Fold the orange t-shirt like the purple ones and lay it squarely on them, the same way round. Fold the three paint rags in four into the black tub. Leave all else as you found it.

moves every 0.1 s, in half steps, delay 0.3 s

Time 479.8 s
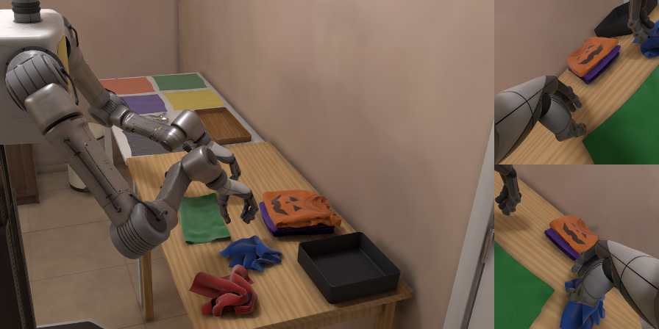C526 R502715605502600500592498538034t514525634i525575636m506576635r489576632e450667510 L489719664504600501400504502033t515474634i525425635m507425635r489424631e386675711

R495476462500484500500 L483482464499532503500
R494476460500484500500 L483484464499530503500
R495478457501482502500 L483486464499530503500
R494478455501482502500 L484490463499528503500
R493478454500482500500 L487492464501528502500
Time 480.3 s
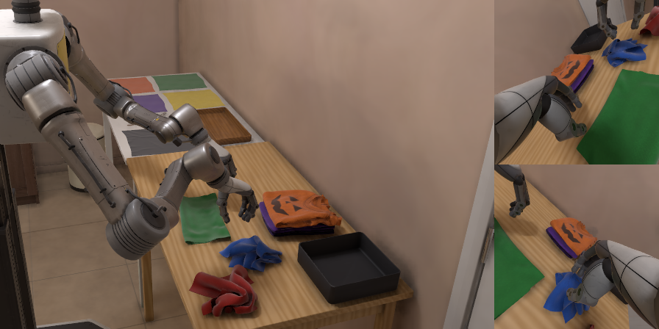C526 R501707594501600500586500552034t514525634i525575636m506576635r489576632e451657496 L485714655502600500405502530033t515474634i525425635m507425635r489424631e390669717

R493478454500480500500 L488496466501528502500
R492478456500480500500 L487498464501526502500
R493480458500480500500 L488500461501528502500
R493482458500480500500 L489502458501530502500
R493482458501482502500 L489504456501532502500
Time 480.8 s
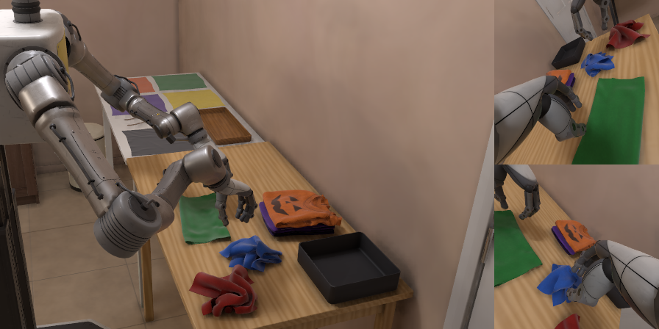C526 R500702582500600500575500566034t514525634i525575636m506576635r489576632e449645482 L481712645500600501416500555033t515474634i525425635m507425635r489424631e396664720

R492482461499482503500 L490504453501532502500
R493484465498484501500 L490504453501532502500
R494486469500486500500 L489506454499532503500
R495488473500488500500 L489506456499532503500
R495490478500488500500 L490504457501530502500
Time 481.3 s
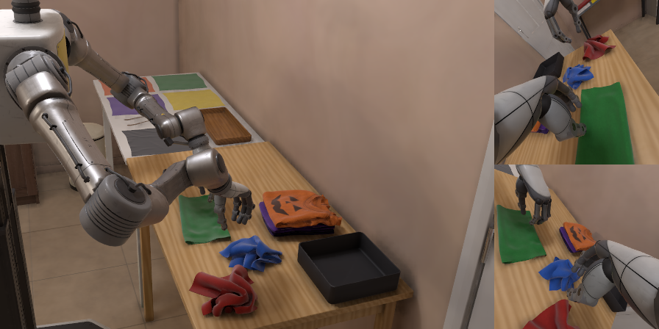C526 R498697570500600500562500579034t514525634i525575636m506576635r489576632e447630471 L478713633500600503435498576033t515474634i525425635m507425635r489424631e406660718

R496492484500490500500 L491504459500528500500
R496494489500494500500 L492506464500526500500
L492506468501522502500
L496504475501518502500
L494502481500514500500
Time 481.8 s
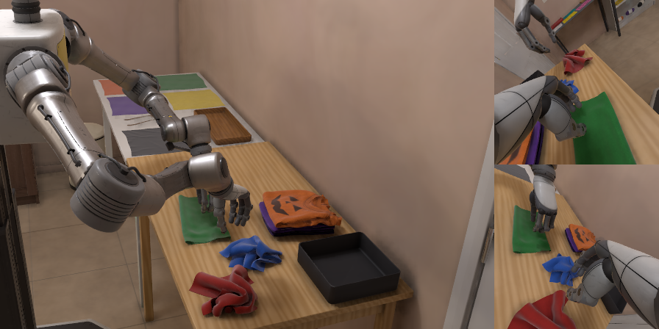C526 R497695563501600500552500585034t514525634i525575636m506576635r489576632e445620466 L476715621499600504460496592033t515474634i525425635m507425635r489424631e417656713

L495500487500510500500
L496500493
hold
hold
hold
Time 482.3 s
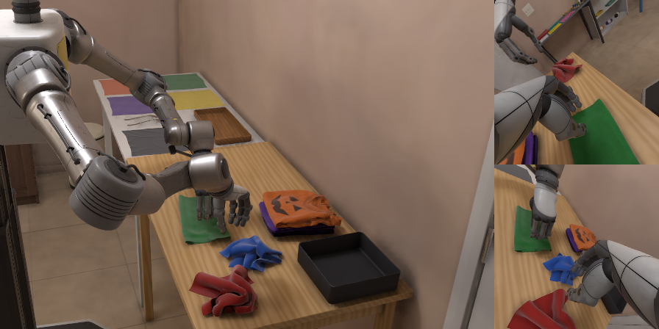C526 R497695562500600500552500586034t514525634i525575636m506576635r489576632e445619466 L475717614499600505475495597033t515474634i525425635m507425635r489424631e423654709

hold
hold
R496498502
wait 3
L501506497
L505514493t500501500i500499500m500499500r500499500
L508520489
L509524488497500499500
L511526487
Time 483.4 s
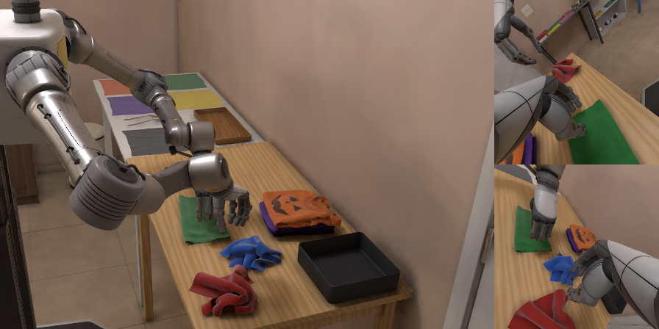C526 R497694563500600500552500586034t514525634i525575636m506576635r489576632e445619466 L475718613499600505476495597033t515474634i525425635m507425635r489424631e424654708

L511528487
L509528488
L508528489i500499500
L505524493
L502522495
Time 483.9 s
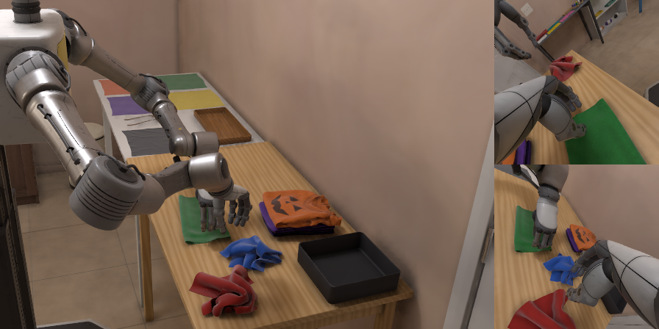C526 R497695563500600500552500586034t514525634i525575636m506576635r489576632e445619466 L479725610499600504476496597035t514475634i525424635m507424635r489423631e425657702

L499520498
L498518501
L498512501
L498508501
L498504501
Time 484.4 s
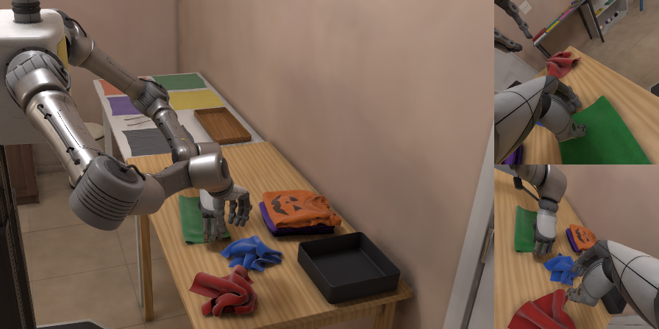C526 R497695563500600500552500586034t514525634i525575636m506576635r489576632e445619466 L481732608499600504476496597035t514475634i525423635m507424635r489423631e425660698

hold
Li500500501m500499501
R499498503
Lt500499500m500501500r500501500
L497504504500500500500t500498500i500501500r500503500
L497504506t500493499i500503499m500502499r500506500
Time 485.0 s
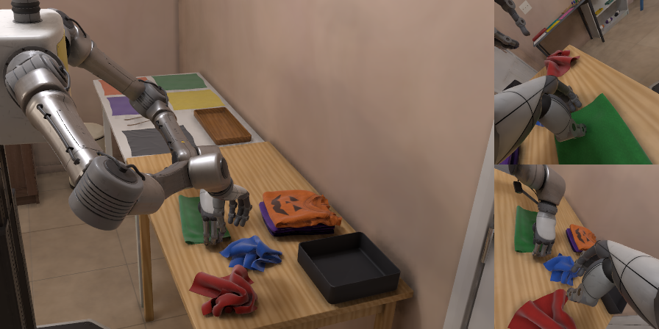C526 R497694563500600500552500586034t514525634i525575636m506576635r489576632e445619466 L481734607499600503476497597034t514475634i525424635m507424635r489423631e425660697

Lt501488497i499506498m500504499
L495504507t501482495i499511498m500505499r500504500
L497502506t501485496i499509498m500505499
L497500506t500490497i500506499m500504499r500502500
Lt499495499i500504500m500504500r500503500
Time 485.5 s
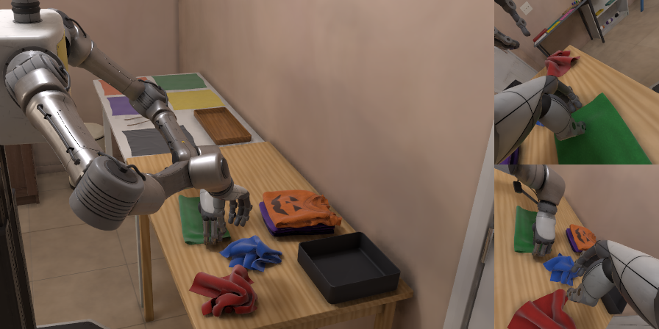C526 R497695563500600500552500586034t514525634i525575636m506576635r489576632e445619466 L481734608499600503476497597025t516468633i525427634m507427634r489428631e425660698

L496498505502500499500t499497500i500504500m500503500r500503500
L496498505t499497499i499504499m500503500r500503500
Lt499496499i499505499m500504500r500504500
L498500505503500501500t499495499
L498500505t499495499i500505499m500503500r500503500
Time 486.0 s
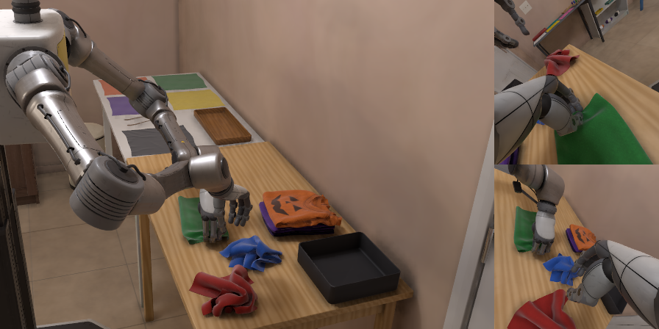C526 R497694563500600500552500586034t514525634i525575636m506576635r489576632e445619466 L480734609499600504476496597001t518453629i524437633m507433634r489433631e424660698

L497500506t499494498i500507498m500503499r500502500
Lt499493498r500502500
L496500505503500501500t500493498r500502500
L496500505t500493498i499508498m500503500
L497502504503500501500t500493497r500502500
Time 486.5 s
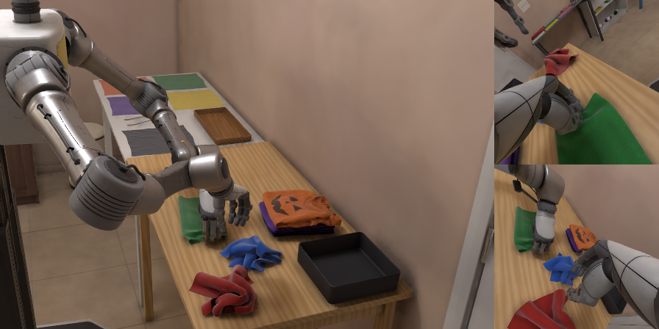C526 R497694563500600500552500586034t514525634i525575636m506576635r489576632e445619466 L480734610499600505476495597000t518452630i524437634m507437634r489437631e424660699

L498502505503500501500t500492497i499509497
L498502508503500501500t500491497i499509497m499503499r500502500
L496502509t500491497
Lt500491497i498510497m500504499
L496502505502500499500t500491497
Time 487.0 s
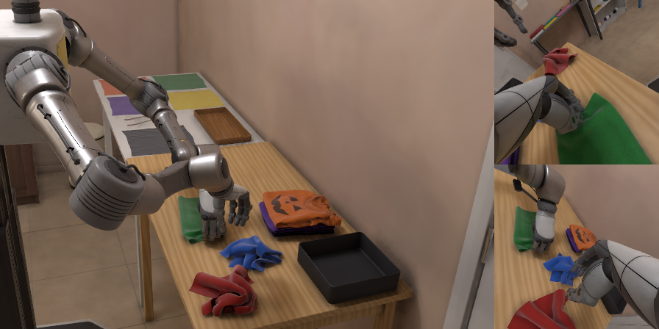C526 R497694563500600500552500586034t514525634i525575636m506576635r489576632e445619466 L480734610498600507476493597000t518452631i525437635m507439634r489440632e425660698

Lt500491496r500501500
Lt500490496i499511496m500504498
Lt500490496
Lt500490496
Lt500490496
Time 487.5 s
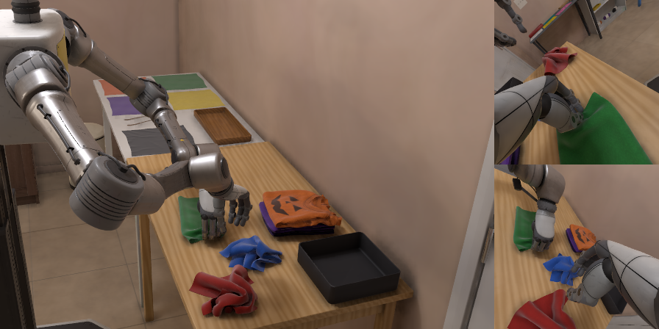C526 R497694563500600500552500586034t514525634i525575636m506576635r489576632e445619466 L480734611499600508476492597000t518452631i524437635m507440635r489442632e425659699

L497500504t500490496
L497498504t500490496
L497492504t500490496
L498486501t500490496
L497482499t500490496
L498482501t500490496
L497476504497500499500t500490496
R496498502 L497470506496500500500t500490496
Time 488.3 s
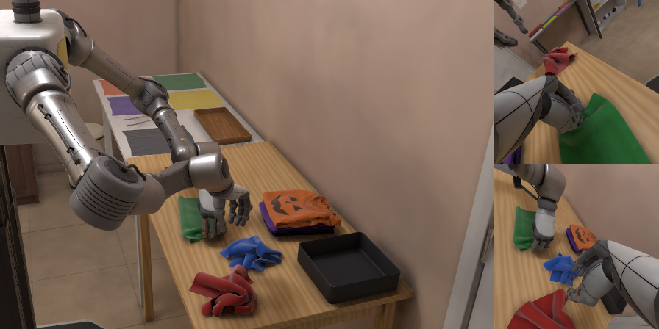C526 R497694563500600500552500586034t514525634i525575636m506576635r489576632e445619466 L480732611498600508476492597000t518452631i525438635m507440634r489442632e425659700

L496466509493500499500t500490496
L497464511490500499500t500490496
L497470511492500498500t500490496
L499478510495500498500t500490496
L497486504496500500500t500490496
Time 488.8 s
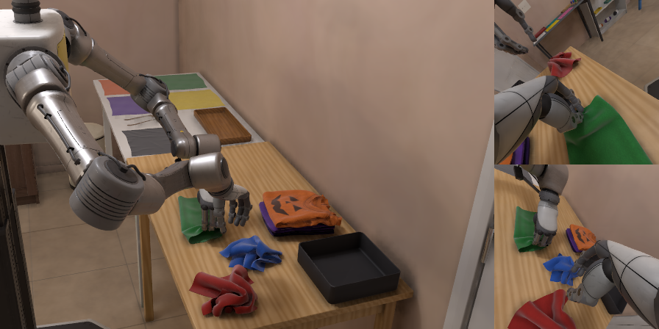C526 R497694563500600500552500586034t514525634i525575636m506576635r489576632e445619466 L480726612499600505476495597000t518452631i525438635m507440634r489442632e425656703

Lt500490496
L498498501t500490496
Lt500490496
Lt500490496
L499504498t500490496
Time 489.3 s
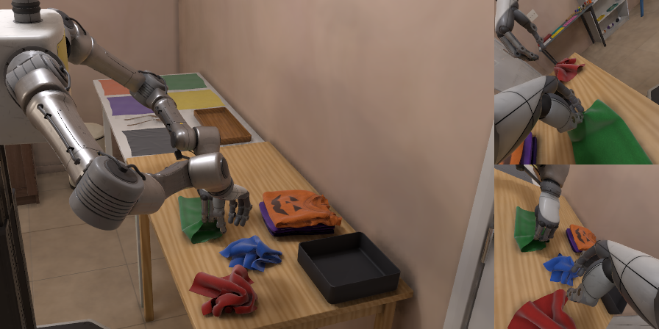C526 R497694563500600500552500586034t514525634i525575636m506576635r489576632e445619466 L480721613500600500476500597000t518452631i525438635m507440634r489442632e423655707

L499508494502500499500t500490496
L499512489504500500500t500490496
L500516487t500490496
L500520484504500500500t500490496
L500522484505500502500t500490496
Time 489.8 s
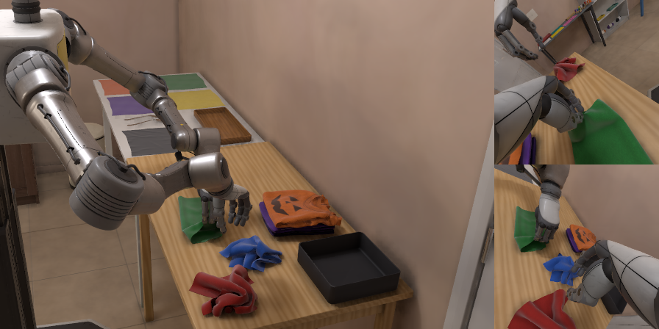C526 R497694563500600500552500586034t514525634i525575636m506576635r489576632e445619466 L480722613500600500476500597000t518452631i525438635m507440634r489442632e424655706

L502520483505500502500t500490496
L500520484504500500500t500490496
L500518484504500500500t500490496
L500516487t500490496
L500512491502500499500t500490496
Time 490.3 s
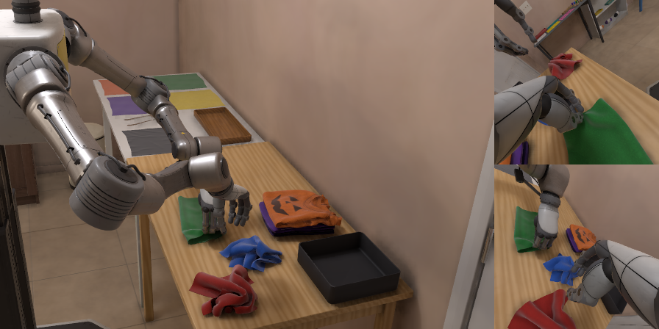C526 R497694563500600500552500586034t514525634i525575636m506576635r489576632e445619466 L481728609498600505476495597000t518452631i525438635m507440634r489442632e426658700

L499508494502500499500t500490496
Lt500490497
L499498498t500491497i498510497
L499496498500500500500t499496498i498507497m500501499r500499500
L498496496t499504501i499503499m500499500r500496500
